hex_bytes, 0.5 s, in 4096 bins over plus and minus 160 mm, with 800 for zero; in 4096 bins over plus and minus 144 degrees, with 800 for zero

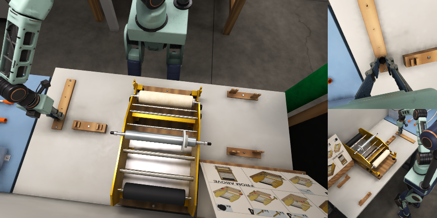R -469 830 256, -1 100 0, 99 1 -10, 23. Base. Camera 871, 1 94 33, 100 -1 0

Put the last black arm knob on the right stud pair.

83483D62B7F27FA7F8E78800800800
